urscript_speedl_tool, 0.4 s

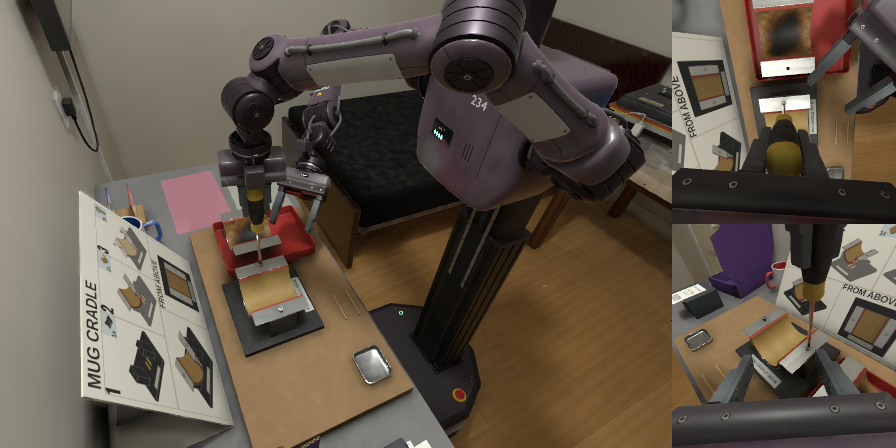R -55 565 623, -24 46 -85, -96 0 27, 70. L -117 478 562, 0 100 0, 96 0 27, 29. Base. Camera 735, 5 67 74, 100 -8 0

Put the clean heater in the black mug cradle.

speedl(in_tool([0.000, 0.000, 0.000, 0.00, 0.00, 0.00]), a=5) # right
rq_move(93) # right
speedl(in_tool([-0.001, 0.000, -0.018, -0.01, 0.00, 0.56]), a=5) # left
rq_move(255) # left
set_base([0.000, 0.000, 0.000])
